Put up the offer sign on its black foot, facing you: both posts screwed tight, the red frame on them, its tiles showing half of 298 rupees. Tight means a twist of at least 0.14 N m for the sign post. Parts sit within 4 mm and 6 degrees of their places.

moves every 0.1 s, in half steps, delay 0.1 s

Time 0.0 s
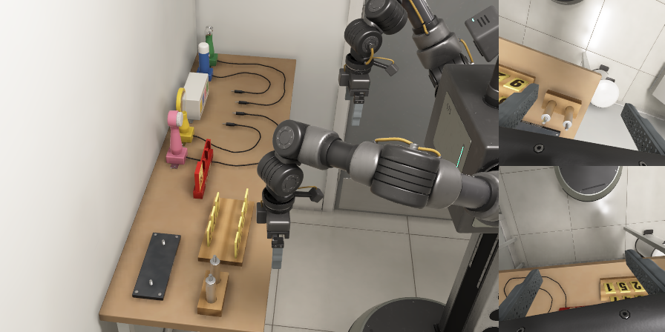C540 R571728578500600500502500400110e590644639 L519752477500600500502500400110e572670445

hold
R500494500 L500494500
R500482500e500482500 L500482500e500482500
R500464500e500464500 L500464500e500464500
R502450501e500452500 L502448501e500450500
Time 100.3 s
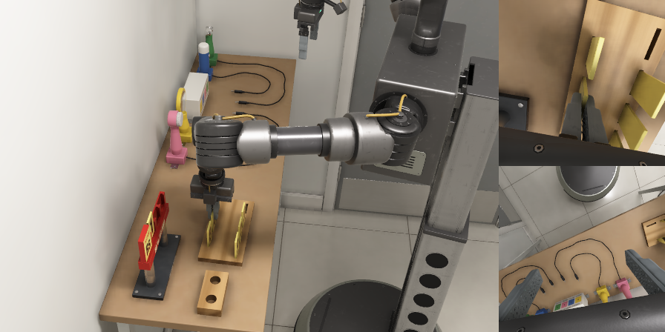C540 R544708626500600500469500405110e581624678 L479796544500600500599500487004e488692494

hold
hold
L500478500
L500452500
L498422499
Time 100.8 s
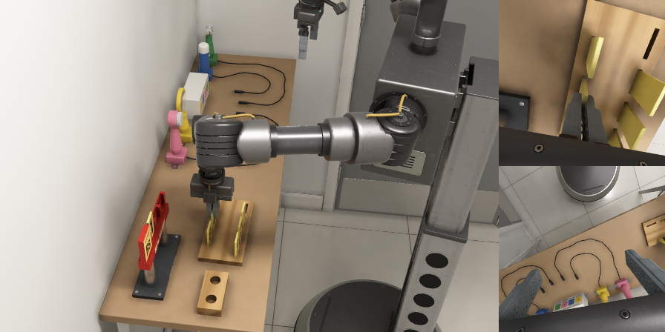C540 R543708626500600500469500405110e581624678 L479792544500600500599500487004e488689493

L498406499
L492392498
L485390495500498500500e519424487
L473394494
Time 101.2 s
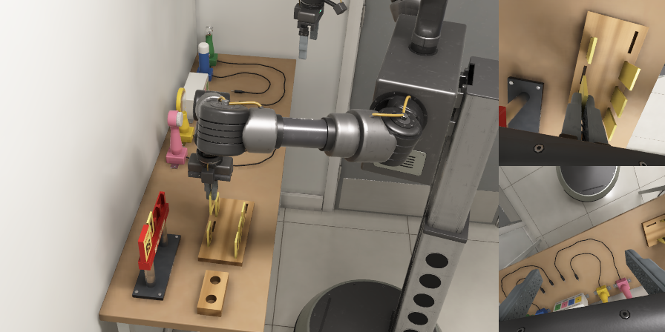C540 R544708626500600500469500405110e581624678 L478772543500600500599500487004e491676490

L461398490
L444408485
L429418480498498499500
L421430471
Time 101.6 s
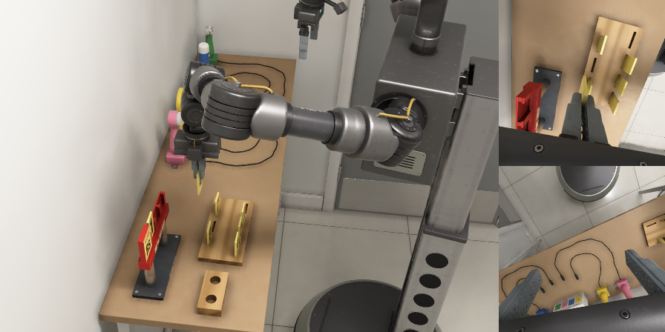C540 R544708626500600500469500405110e582624678 L468753540500600500599500488004e494665489

L420434461
L429436446e515466500
L437436432e521454500
L446440425499498502500e523456494
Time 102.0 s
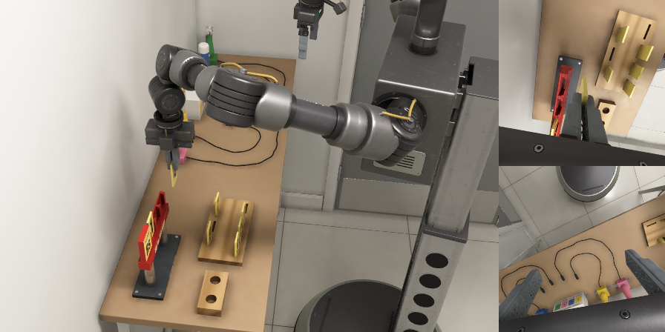C540 R543708627500600500469500405110e582624678 L453740530501600500599499488004e497658489

L455450423e518470491
L468478436500498500500
L476506451
L486534472
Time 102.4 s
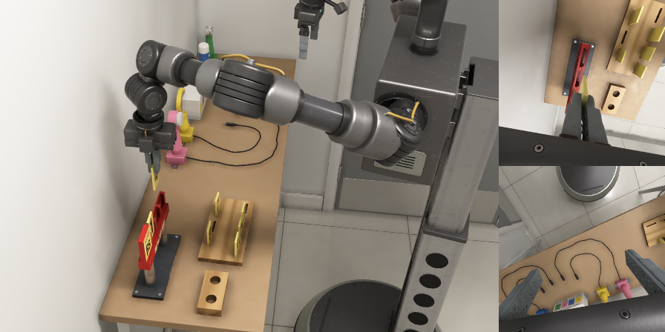C540 R544708626500600500469500405110e582624678 L446735518500600500599500489004e499655487

L493544489
L500534500
L501518503
L502506501
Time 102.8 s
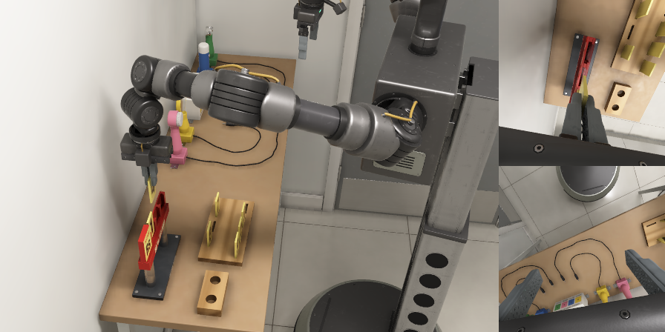C540 R543708626500600500469500405110e582624678 L445741516500600500599500489004e498659486

hold
hold
hold
hold
L502518501
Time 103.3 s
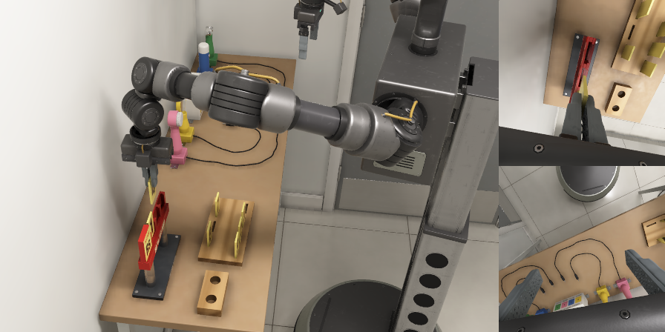C540 R543708626500600500469500405110e582624678 L445742516500600500599500490004e498659486

L502538501
L502550501500498500500
L500546500
L500536500
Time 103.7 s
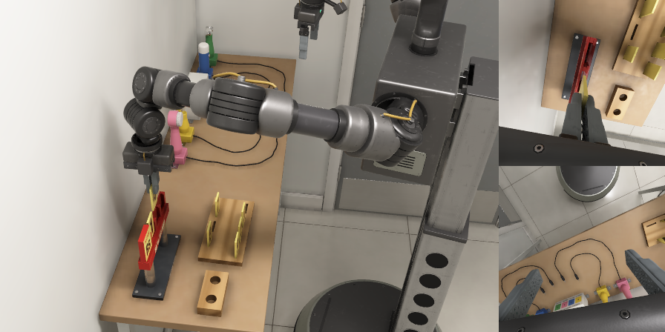C540 R544708626500600500469500405110e582624678 L445750516500600500600500490004e496664485

L500526500
L502518501
L502516501
hold
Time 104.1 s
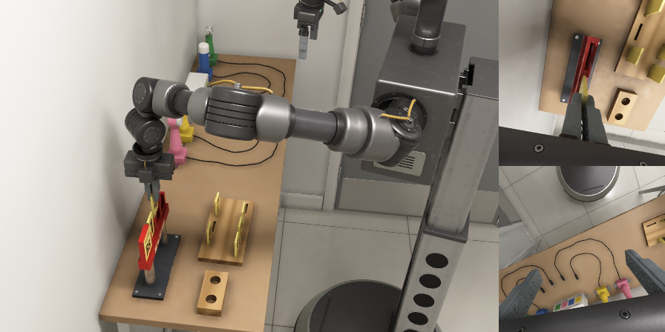C540 R544708626500600500469500405110e582624678 L445754516500600500600500490004e495666484

L500504500
hold
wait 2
L500512500
L500526500e494526494
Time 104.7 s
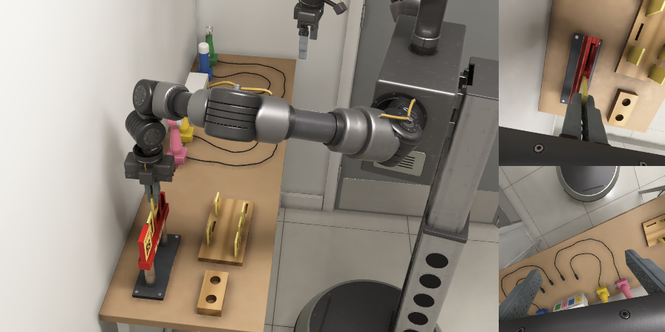C540 R544708626500600500469500405110e582624678 L445755516500600500600500490004e495667484

L500536500
L500536500
L500530500
L502520501
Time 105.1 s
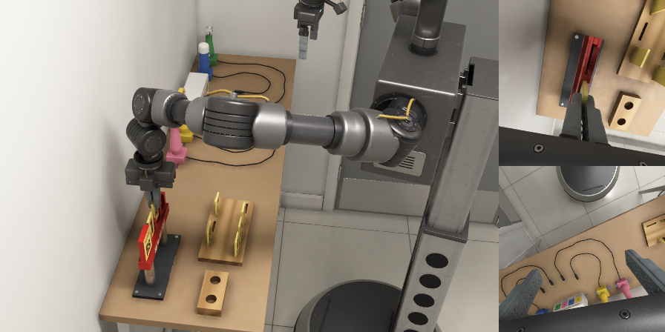C540 R543708626500600500469500405110e582624678 L445762516500600500600500490004e494672484

L502510501
hold
hold
hold
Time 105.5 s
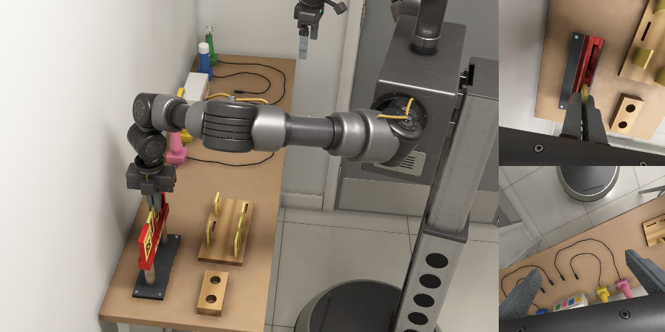C540 R544708626500600500469500405110e582624678 L445763516500600500600500490004e493673483

hold
hold
L500502500500500500518
hold
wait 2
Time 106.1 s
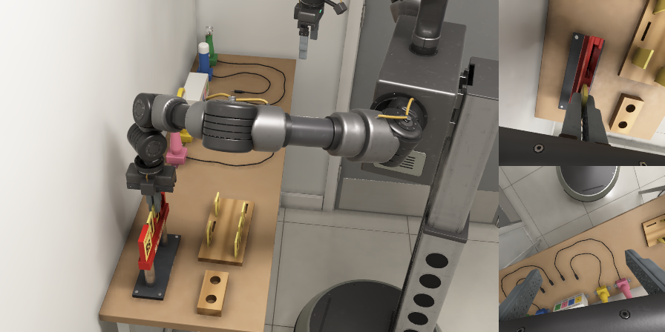C540 R544708626500600500469500405110e582624678 L445763516500600500600500490018e493673483

hold
hold
hold
L502476501
L502452501
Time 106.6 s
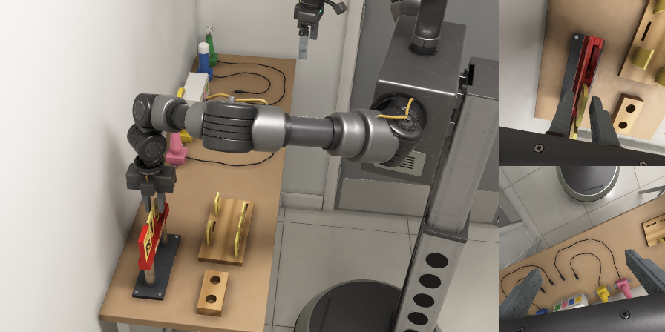C540 R544708626500600500469500405110e582624678 L445762516500600500600500490022e494672483

L508440500
L523448501
L555472505500502500500
L584500505500502500503
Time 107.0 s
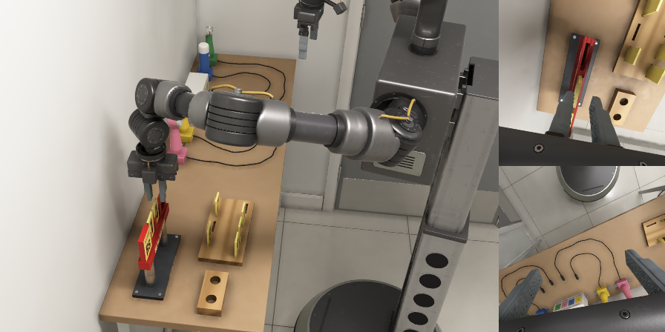C540 R544708627500600500469500405110e582624678 L450753517500600500600500490022e497666480

L605524505500502500500
L611538505
L611548507501502498500
L610552509e508522467
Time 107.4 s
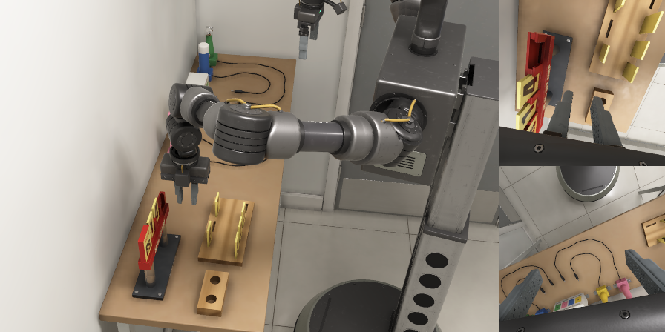C540 R544708626500600500469500405110e582624678 L471759518499600500599501489025e500669468

L606558508501502498500
L605562507
L591572505501502498500
L570574503
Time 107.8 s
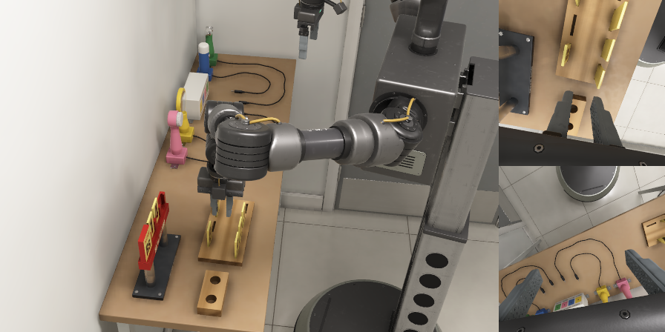C540 R544708626500600500469500405110e582624678 L491772519500600500599500488025e500676465

L541570502
L516558501
L502534501500500500500
L500514500
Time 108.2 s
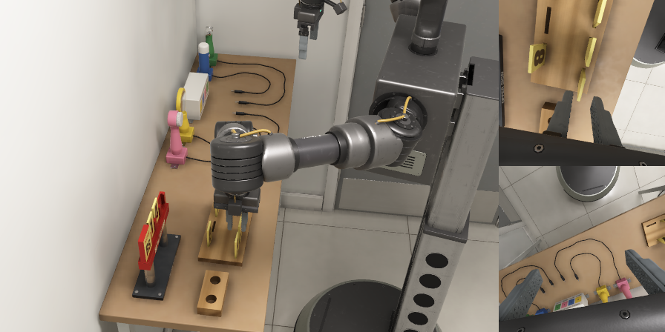C540 R543708626500600500469500405110e582624678 L496783519500600500599500487025e498684467

hold
hold
L500498500
hold
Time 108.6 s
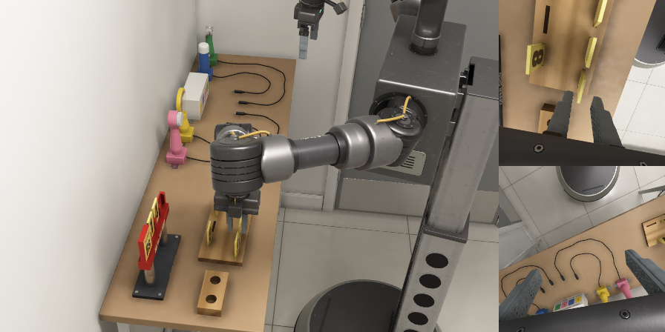C540 R544708626500600500469500405110e582624678 L497783519500600500599500487025e497684467

hold
L498500499
hold
hold
hold
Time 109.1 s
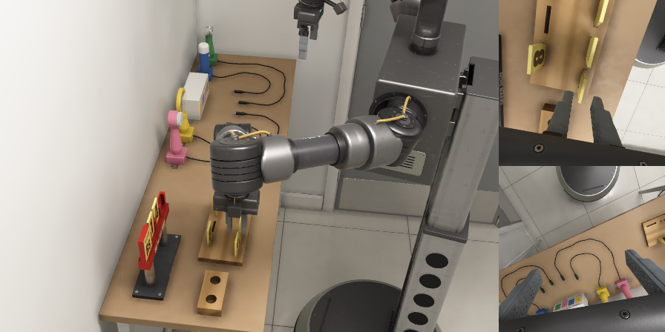C540 R544708626500600500469500405110e582624678 L496783519500600500599500487025e498684467

L500516500
L500534500
L500546500500502500500
L500548500
